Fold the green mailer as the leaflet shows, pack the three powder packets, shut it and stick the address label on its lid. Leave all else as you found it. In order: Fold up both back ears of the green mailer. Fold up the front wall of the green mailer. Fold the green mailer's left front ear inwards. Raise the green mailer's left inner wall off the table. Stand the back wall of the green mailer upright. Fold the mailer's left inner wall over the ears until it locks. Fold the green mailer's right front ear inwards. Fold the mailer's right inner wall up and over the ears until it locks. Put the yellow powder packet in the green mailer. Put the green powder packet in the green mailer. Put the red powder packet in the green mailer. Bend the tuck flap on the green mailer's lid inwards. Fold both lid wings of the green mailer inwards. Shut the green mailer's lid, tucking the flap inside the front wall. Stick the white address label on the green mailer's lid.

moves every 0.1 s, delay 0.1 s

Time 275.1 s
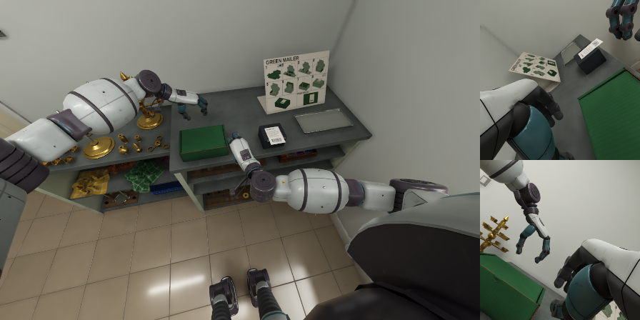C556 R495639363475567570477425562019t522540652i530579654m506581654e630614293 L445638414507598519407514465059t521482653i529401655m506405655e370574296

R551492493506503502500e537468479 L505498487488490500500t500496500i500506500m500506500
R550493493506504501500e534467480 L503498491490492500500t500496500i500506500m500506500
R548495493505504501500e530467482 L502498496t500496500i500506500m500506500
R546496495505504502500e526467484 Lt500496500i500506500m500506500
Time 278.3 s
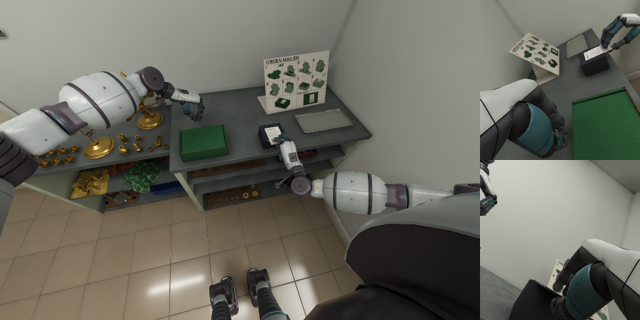C556 R546654383482547587490412546009t522542653i530571655m506571655e649597281 L447637407505600501414505449000t521451653i530436654m506437654e369568297

Rt499504500i500494500m500494500
Rt499504500i500500499m500500499
Rt500505500
Rt500502499i500495498m500497498
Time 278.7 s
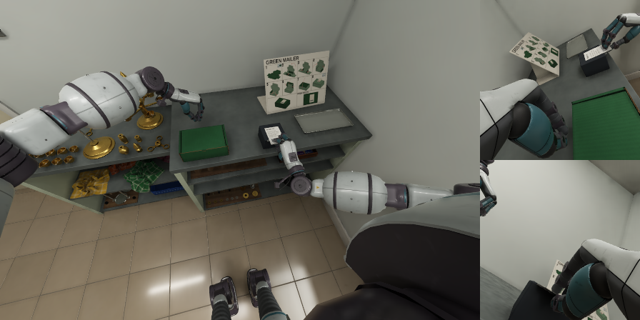C556 R546654383482547587490412546003t522545654i530568656m506568656e649597281 L447637407505600501414505449000t521451653i530436654m506437654e369568298

Rt500504499i500491499m500494499
R500494501t501507497i499489497m500493498
R500488500t501510497i499490497
R500483499i499492497
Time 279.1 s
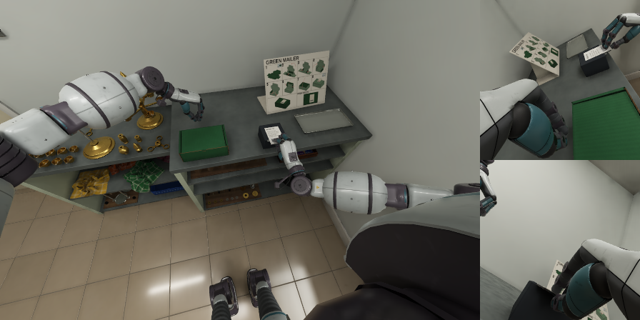C556 R546653383482547587490412546000t521546654i530566655m506566655e650596281 L447637407505600501414505449000t521451653i530436654m506437654e369568297

R500479498
R501475497i500494498m500497499
R501471497
R500469496
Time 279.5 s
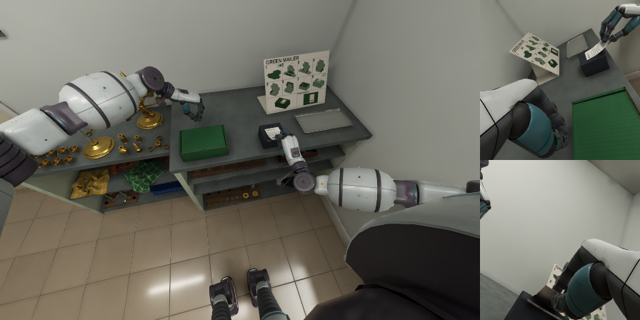C556 R546644382482547587490412546000t522548653i529564655m505565654e652591281 L447637407505600501414505449000t521451653i530436654m506437654e369568297

R500468496t501508497
R501467496e509478501
R501468496e509477501
R501480497
